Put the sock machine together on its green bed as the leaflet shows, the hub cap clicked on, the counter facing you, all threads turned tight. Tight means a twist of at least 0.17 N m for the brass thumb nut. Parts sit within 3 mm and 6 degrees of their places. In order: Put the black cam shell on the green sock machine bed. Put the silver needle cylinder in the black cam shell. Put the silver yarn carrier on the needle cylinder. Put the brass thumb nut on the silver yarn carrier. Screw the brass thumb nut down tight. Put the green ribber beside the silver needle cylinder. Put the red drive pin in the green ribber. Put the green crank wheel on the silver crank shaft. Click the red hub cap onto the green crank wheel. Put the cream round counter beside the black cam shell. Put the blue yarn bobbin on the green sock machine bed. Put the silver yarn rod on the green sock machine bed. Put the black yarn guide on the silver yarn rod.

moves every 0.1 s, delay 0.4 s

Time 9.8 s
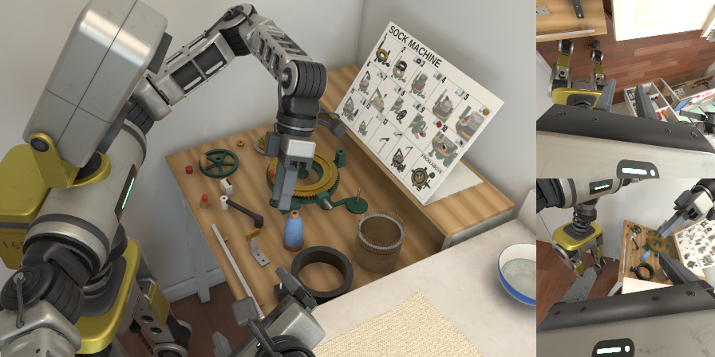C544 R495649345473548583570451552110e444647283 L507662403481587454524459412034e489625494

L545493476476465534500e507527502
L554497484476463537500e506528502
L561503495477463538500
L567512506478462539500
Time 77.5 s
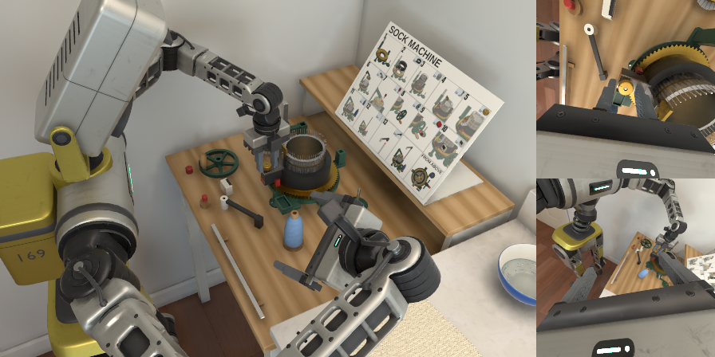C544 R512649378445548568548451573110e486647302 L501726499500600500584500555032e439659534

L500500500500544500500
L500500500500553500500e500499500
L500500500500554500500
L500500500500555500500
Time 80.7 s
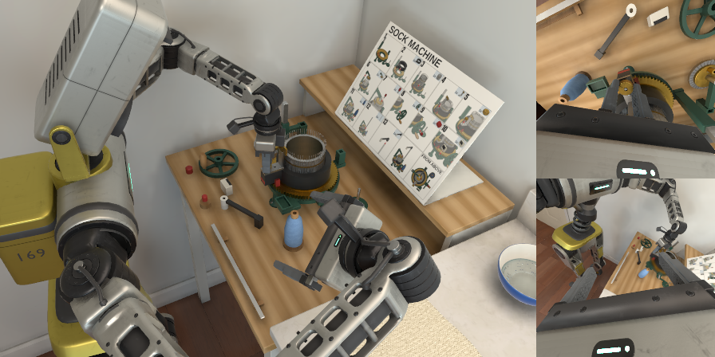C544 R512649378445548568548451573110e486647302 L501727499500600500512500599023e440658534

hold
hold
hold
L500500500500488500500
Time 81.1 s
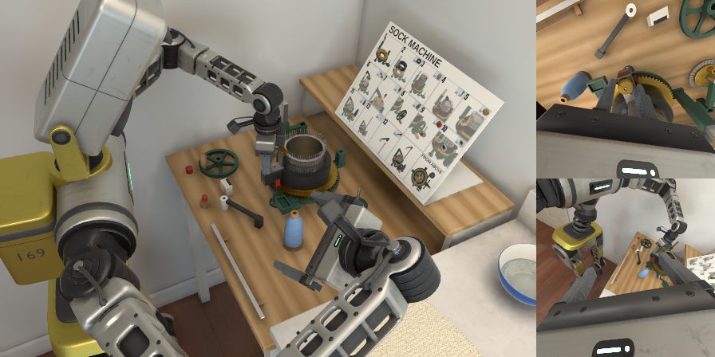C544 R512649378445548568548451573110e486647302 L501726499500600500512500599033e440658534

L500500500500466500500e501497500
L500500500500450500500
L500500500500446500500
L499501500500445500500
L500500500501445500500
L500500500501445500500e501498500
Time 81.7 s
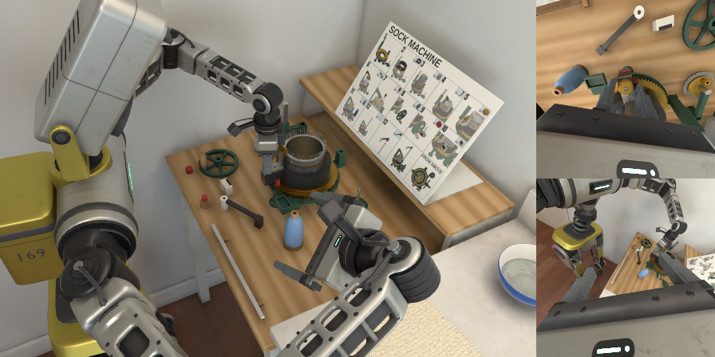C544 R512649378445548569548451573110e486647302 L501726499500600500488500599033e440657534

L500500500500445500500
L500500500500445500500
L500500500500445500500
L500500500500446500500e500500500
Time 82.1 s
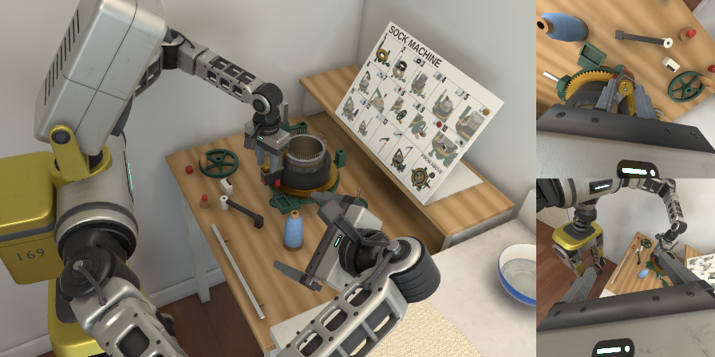C544 R512649378445548568548451573110e486647302 L501726499500600500419500558033e439658534

L500500500500446500500
L500500500500445500500e501497500
L500500500500445500500
L500499500500445500500
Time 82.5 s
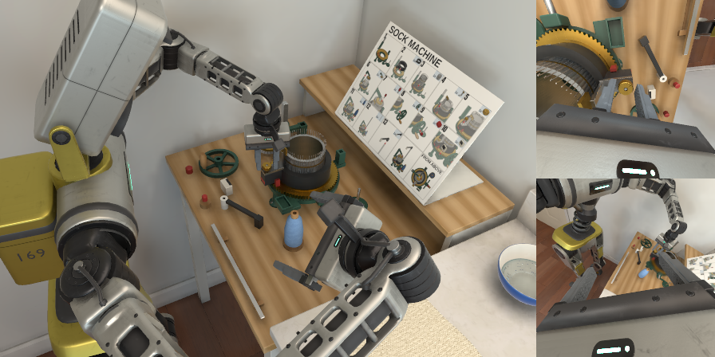C544 R512649378445548569548451573110e486647302 L501726499500600500402500479033e440659534

L500500500500445500500
L500500500500445500500
L500500500500446500500e500500500
L499501500500446500500
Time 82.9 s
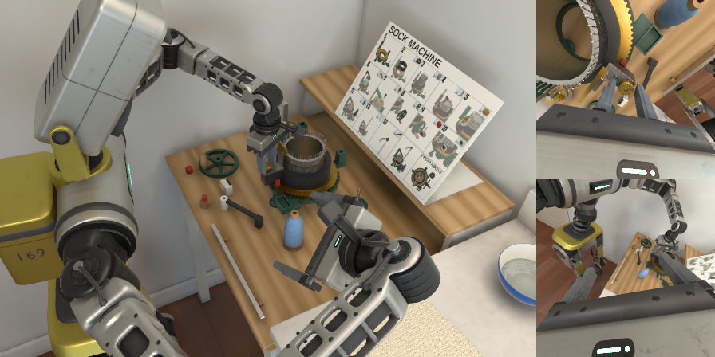C544 R512649378445548568548451573110e486647302 L501726499500600500449500414033e440658534

L500500500500445500500
L500500500500445500500e500499500
L500500500500445500500
L500500500500445500500
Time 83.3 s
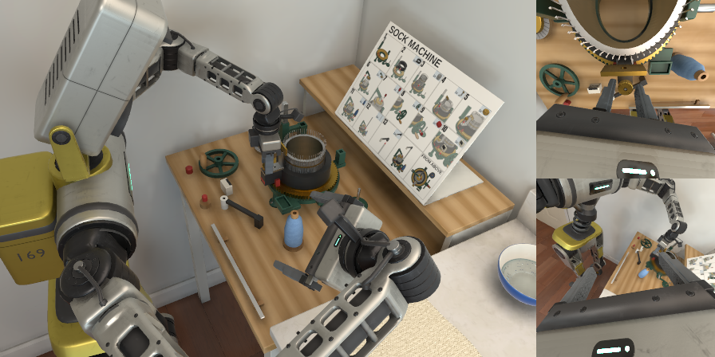C544 R512649378445548568548451573110e486647302 L501726499500600500530500404033e439659534

L500500500500445500500
L500500500500445500500e501498500
L500500500500446500500
L500499500500458500500
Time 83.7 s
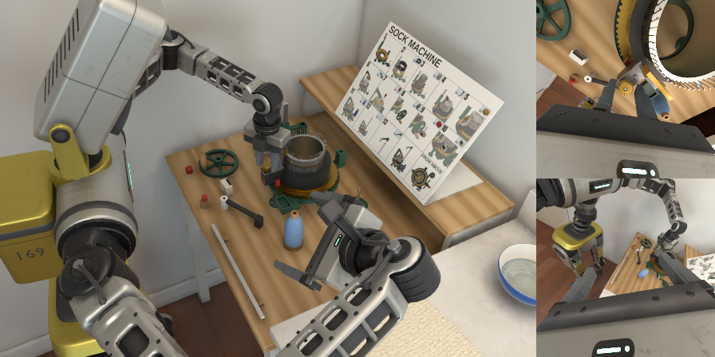C544 R512649378445548569548451573110e486646302 L501726499500600500591500458033e439659534

L500500500500480500500
L500501500500495500500
hold
L500500500500500500467
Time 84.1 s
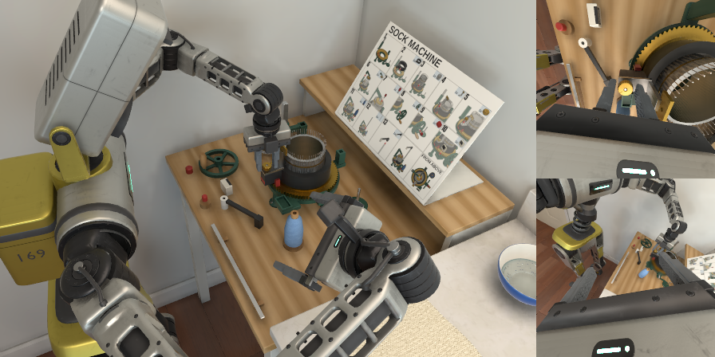C544 R512649378445548568548451573110e486648302 L501726499500600500592500538033e439659534

hold
hold
hold
L500500500500513500500
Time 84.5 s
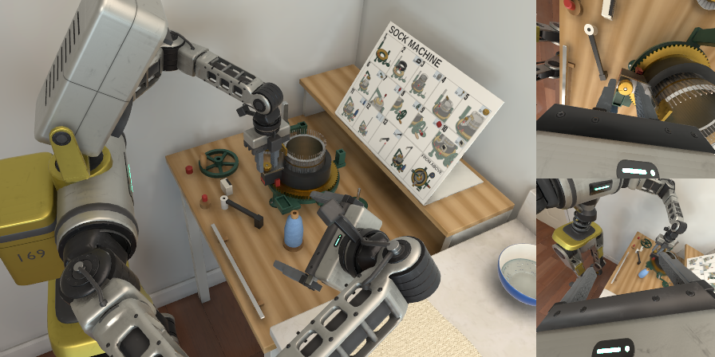C544 R512649378445548568548451573110e486647302 L501726499500600500584500555033e439659534

L500500500500535500500
L500500500500550500500e500498500
L500500500500554500500
L500500500500554500500
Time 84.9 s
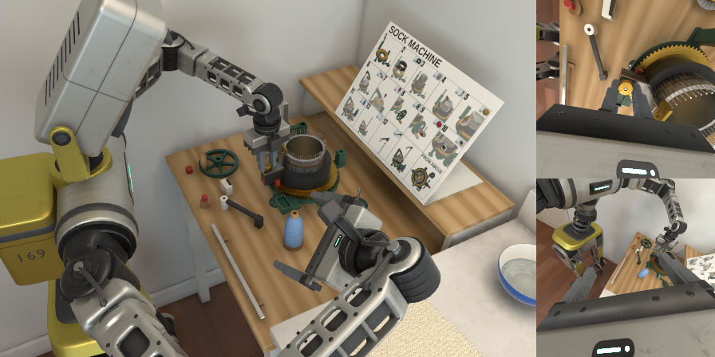C544 R512649378445548568548451573110e486647302 L501726499500600500585500552024e439659534

L500500500500555500500
L500500500499555500500e501496500
L500500500499555500500
L500500500500555500500
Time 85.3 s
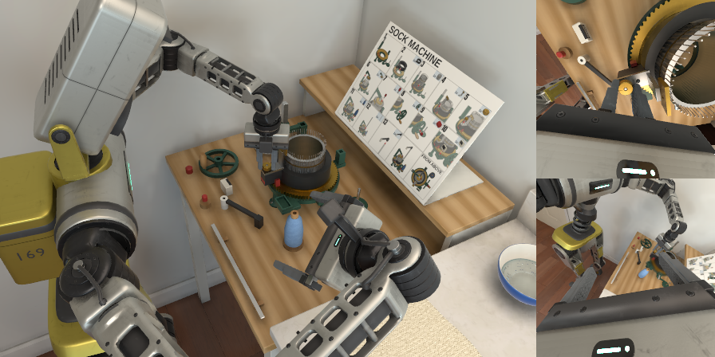C544 R512649378445548569548451573110e486647302 L501726499500600500598500482024e439659534

L500500500500555500500
L500500500500555500500
L500499500499555500500e500498500
L500499500499555500500
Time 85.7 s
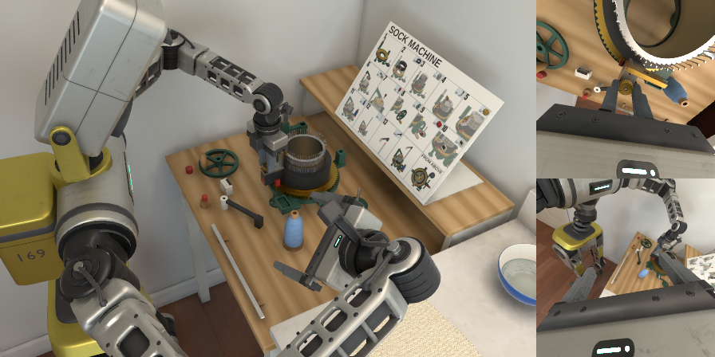C544 R512649378445548569548451573110e486647302 L501726499500600500553500415024e439658534

L500499500500555500500
L500499500500555500500e501497500
L500499500500554500500
L500499500499554500500
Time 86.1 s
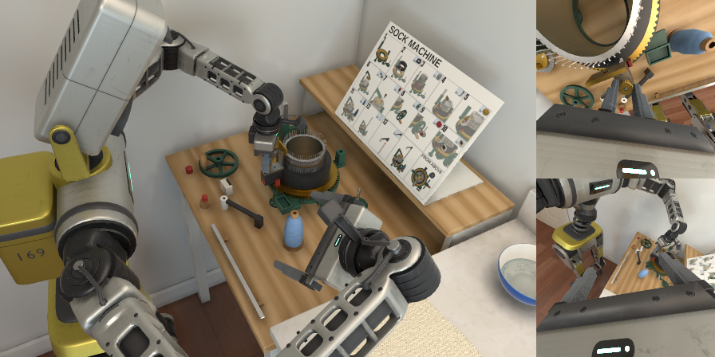C544 R512649378445548568548451573110e486647302 L501726499499600500472500404024e440659534

L500499500499555500500
L500499500500555500500e501496500
L500499500500555500500
L500499500500555500500
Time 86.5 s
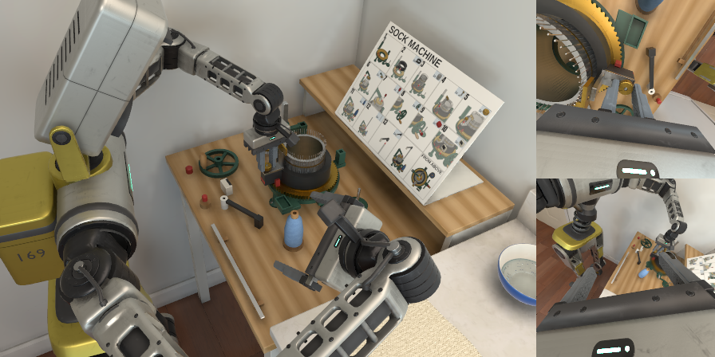C544 R512649378445548569548451573110e486647302 L501726499500600500411500455024e440658534

L500499500500555500500
L500499500500555500500
L500499500499555500500e501496500
L500499500499555500500
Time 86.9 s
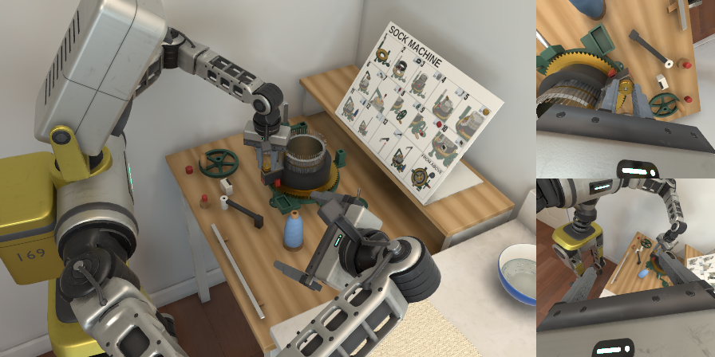C544 R512649378445548568548451573110e486647302 L501726499500600500407500536024e440657534

L500499500500555500500
L500499500500542500500
L500499500500520500500
hold
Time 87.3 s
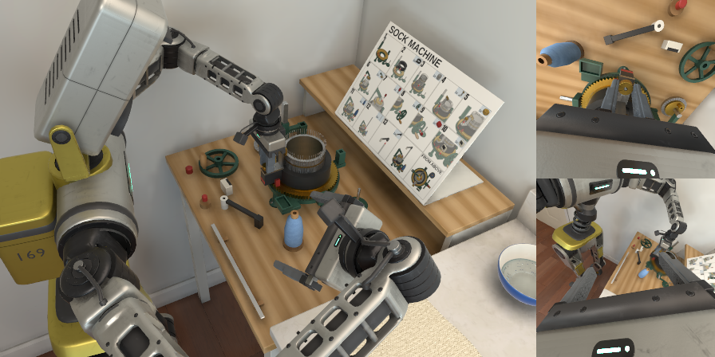C544 R512649378445548569548451573110e486647302 L501727499500600500464500593024e440657534

hold
L500499500500500500510
L500499500500500500509
hold
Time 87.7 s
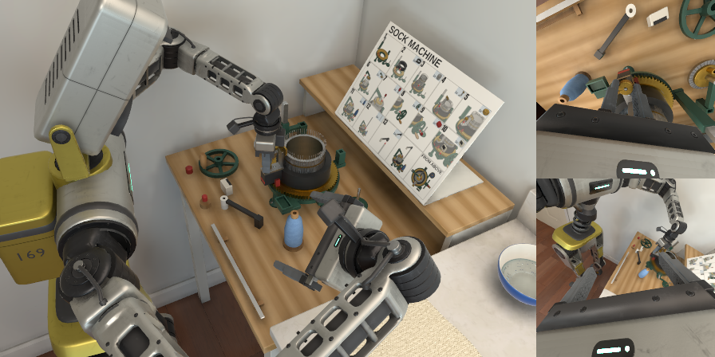C544 R512649378445548568548451573110e486647302 L501727499500600500512500599024e440658534

hold
hold
hold
L500500500500496500500
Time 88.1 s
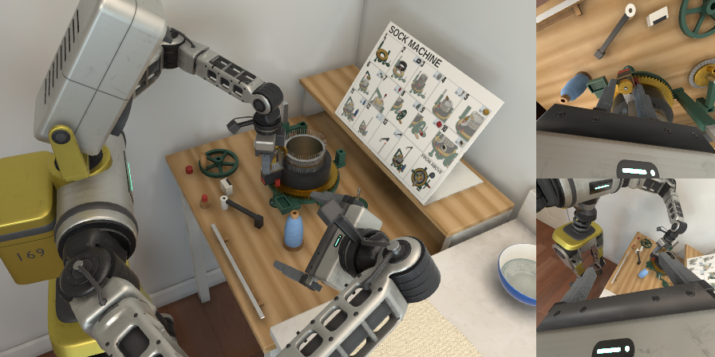C544 R512649378445548569548451573110e486647302 L501726499500600500512500599033e440658534

L500500500500477500500
L500500500500457500500e501498500
L500500500500447500500
L500500500500445500500
L500501500500445500500
L500500500501445500500e501498500
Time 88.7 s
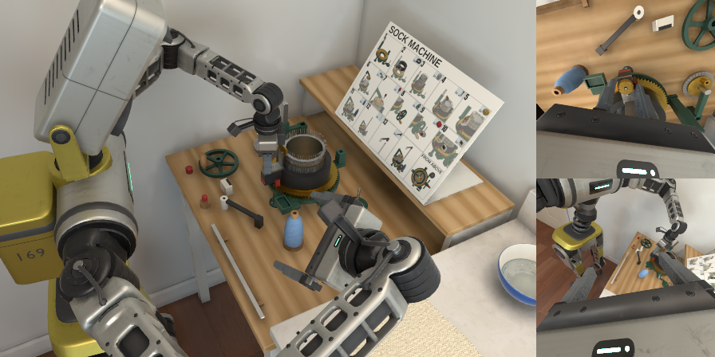C544 R512649378445548569548451573110e486647302 L501726499500600500488500599033e440658534

L500500500501445500500
L500500499500445500500
L500500500500445500500
L500500501500446500500
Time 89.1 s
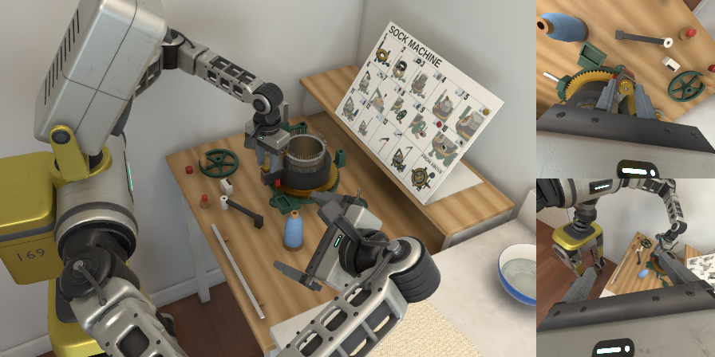C544 R512649378445548569548451573110e486647302 L501726499500600500419500559033e440658534

L500500500500446500500e501497500
L500500500500445500500
L500499500500445500500
L499500500500445500500
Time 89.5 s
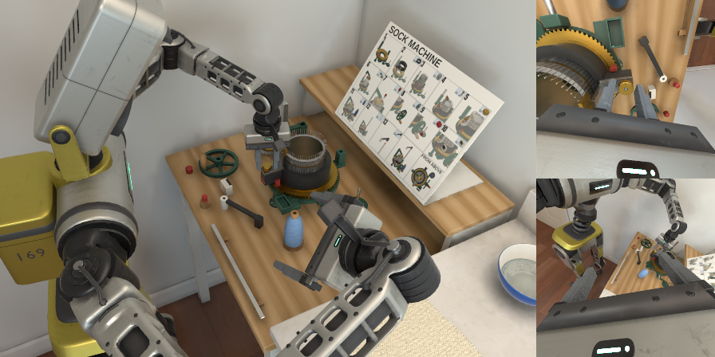C544 R512649378445548568548451573110e486647302 L501726499500600500402500479033e440658534

L500500500500445500500
L500500500500445500500e500500500
L500500500500445501500
L500500500500446500500
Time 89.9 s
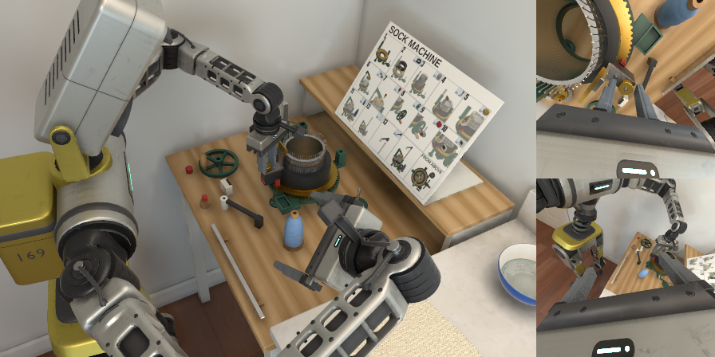C544 R512649378445548569548451573110e486647302 L501726499500600500449500414033e439658534

L500501500500446500500e500500500
L500500500500445500500
L500499499500445500500
L500500500500445500500e500501500
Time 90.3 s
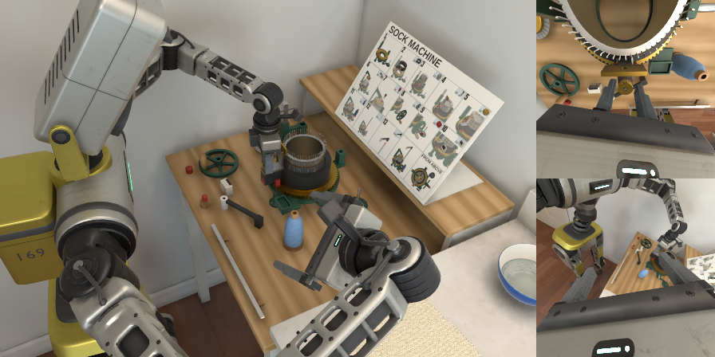C544 R512649378445548568548451573110e486647302 L501726499500600500530500405033e439659534

L500500500500445500500
L500500500500445500500
L500500500500445500500e500500500
L500500500500449500500
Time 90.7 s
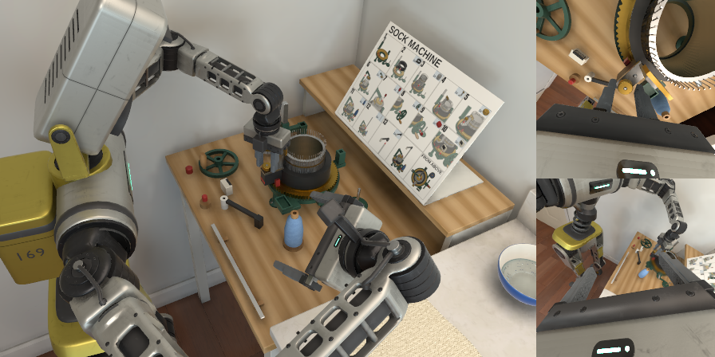C544 R512649378445548568548451573110e486647302 L501726498500600500590500457033e439659534

L500500500500469500500
L500500500500489500500
hold
L500500500500500500467
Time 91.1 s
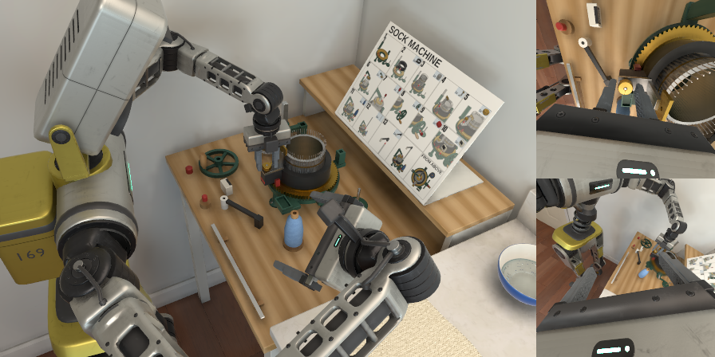C544 R512649378445548569548451573110e486647302 L501726499500600500593500538033e439660534

hold
hold
hold
hold
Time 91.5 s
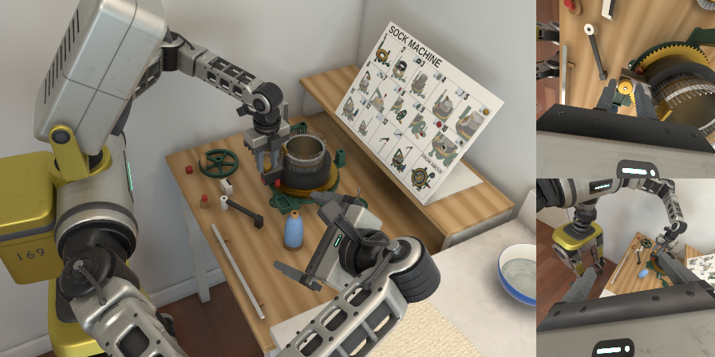C544 R512649378445548568548451573110e486647302 L501726499500600500584500555032e439660534

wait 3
L500501500
hold
hold
L500501500500522500500
L500501500500544500500e501496500
L500501500500551500500
L500501500500552500500
L500501500500552500500
L500501500500552500500
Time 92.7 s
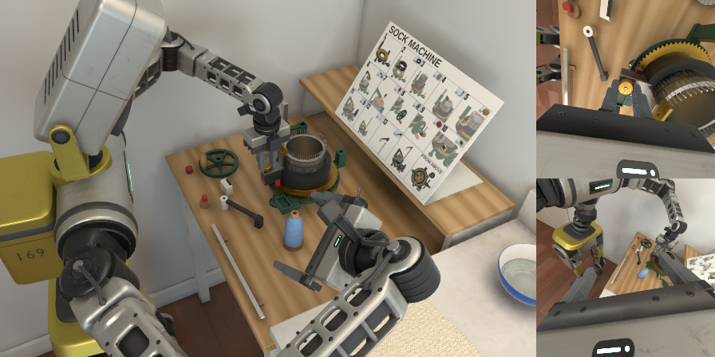C544 R512649378445548569548451573110e486647302 L501726499500600500590500543024e439660534

L500501500500552500500e500498500
L501501500499552500500
L501501500499552500500
L501501500500552500500e501498500
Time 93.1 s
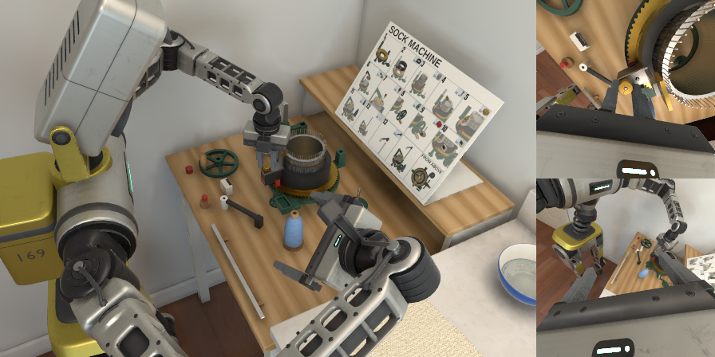C544 R512649378445548569548451573110e486647302 L501726499500600500594500467024e439659534

L501501500500552499500
L501501500499551500500
L501501500499551500500
L501501500500552500500e500499500
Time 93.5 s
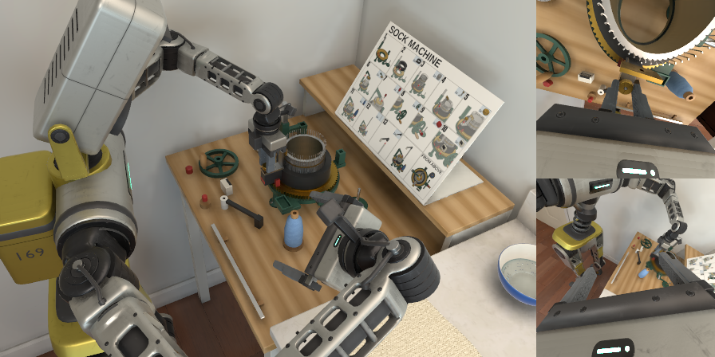C544 R512649378445548569548451573110e486647302 L501726499499600500543500410024e439659534

L501501500500552499500
L501501500499552500500
L501501500499552500500e501497500
L501501500500552500500
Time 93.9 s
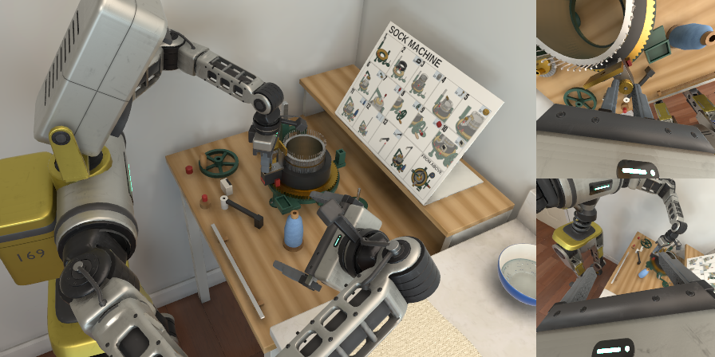C544 R512649378445548569548451573110e486647302 L501726499499600500467500406024e440659534

L501501499500552500500
L500501499500552500500
L500501499499552500500
L500501499499552500500e501496500
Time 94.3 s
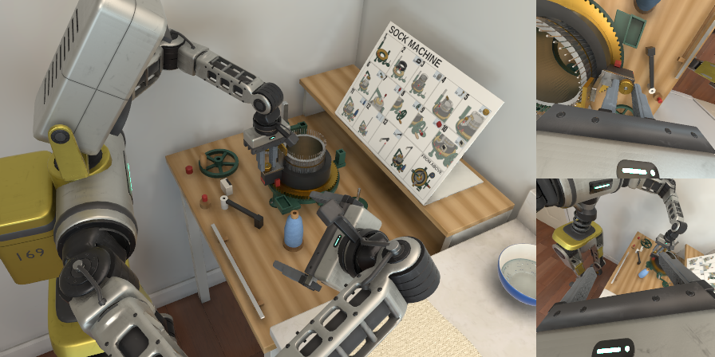C544 R512649378445548569548451573110e486647302 L501726499500600500410500457024e440658534

L501501500500553500500
L501500500500553499500
L501500500499553499500
L501500500499551500500
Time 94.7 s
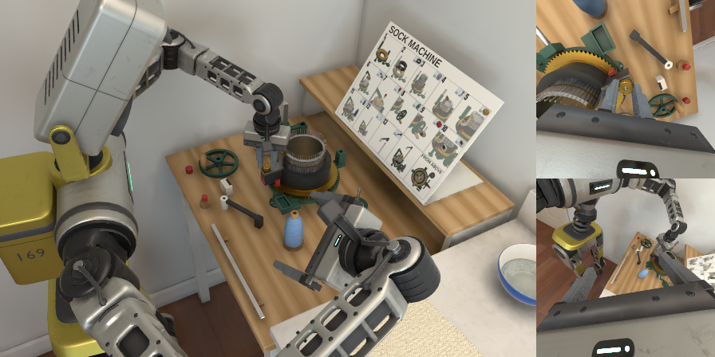C544 R512649378445548569548451573110e486647302 L501726499500600500406500533024e440658534

L501500499500542500500
L501500499500533500500e501497500
L500500499500523500500
L500500499500514500500
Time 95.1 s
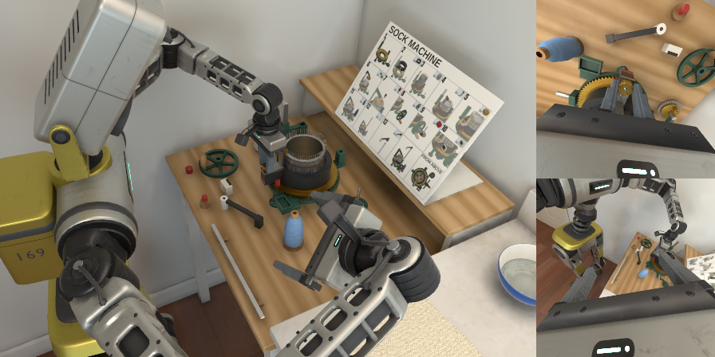C544 R512649378445548568548451573110e486647302 L501727499500600500457500590024e439658534

L500500499500507500500
hold
hold
L500500499499500500510
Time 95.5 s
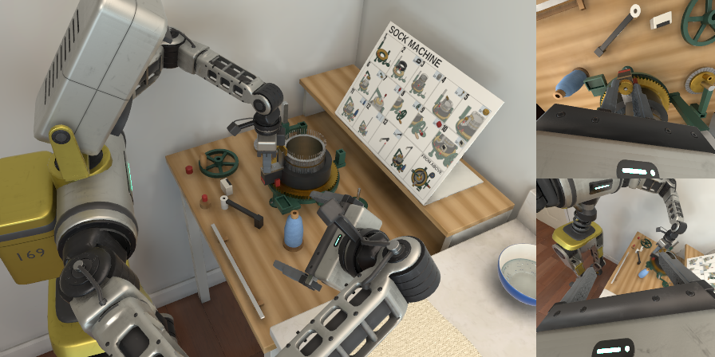C544 R512649378445548568548451573110e486647302 L501727499500600500506500600024e440657534

hold
L500500500500500500500
hold
hold
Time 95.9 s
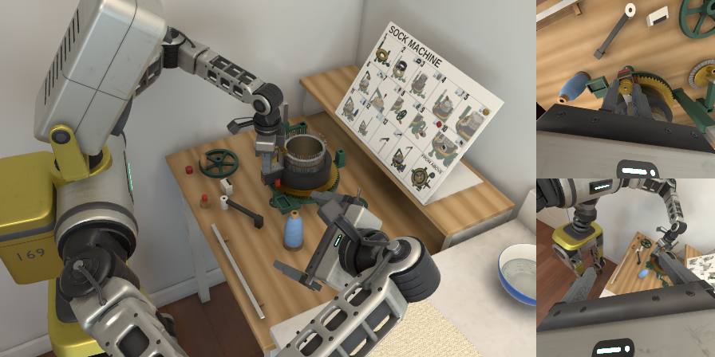C544 R512649378445548568548451573110e486647302 L501727499500600501512499599023e440657534

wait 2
L500500500500497500500
L500500500500481500500
L500500500500464500500
L500500500500455500500
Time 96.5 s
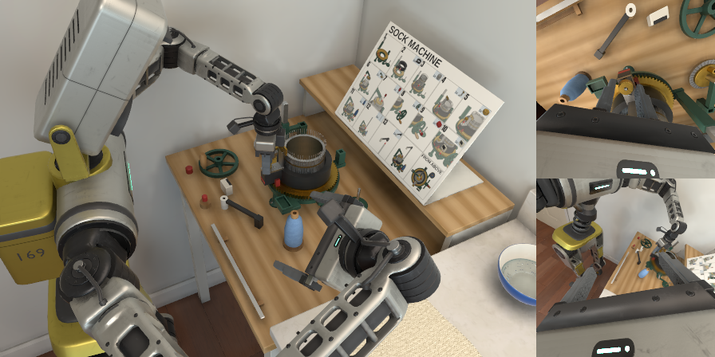C544 R512649378445548569548451573110e486647302 L501727499500600500512500599033e440657534

L500500500500454500500e501497500
L500500500500454500500
L500499500501454500500
L499500500501454500500
